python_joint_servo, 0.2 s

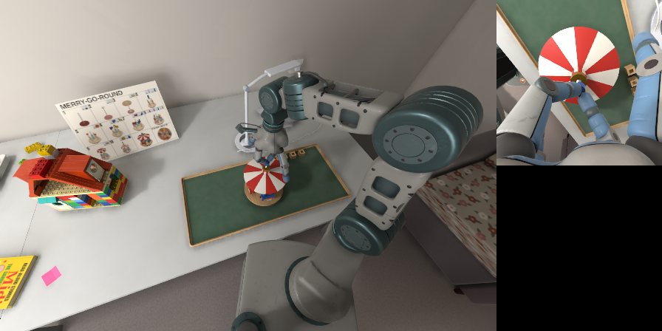R joints 33 -80 5 110 -1 64 94, 424 162 980, 0 1 -100, 70 -71 -1, 1, tips 0 -9 157, 98 0 155, 0 11 156, -98 0 156. Torso joints 562. Base. Head 8 55. Camera 11 173 1524, 57 8 -82, 14 -99 0
arm.servo_j([0.568, -1.399, 0.094, 1.919, -0.022, 1.121, 1.642])
arm.gripper.move(0.001)
arm.move_thumb(0.000, -0.009, 0.157)
arm.move_index(0.098, 0.000, 0.155)
arm.move_middle(0.000, 0.011, 0.156)
arm.move_ring(-0.098, 0.000, 0.156)
torso.move(0.562)
base.move(0.000, 0.000, 0.000)
head.move(0.140, 0.960)

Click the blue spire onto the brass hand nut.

arm.servo_j([0.561, -1.406, 0.103, 1.927, -0.007, 1.110, 1.634])
arm.gripper.move(0.000)
arm.move_thumb(0.000, -0.005, 0.154)
arm.move_index(0.097, 0.000, 0.155)
arm.move_middle(0.000, 0.003, 0.152)
arm.move_ring(-0.097, 0.000, 0.156)
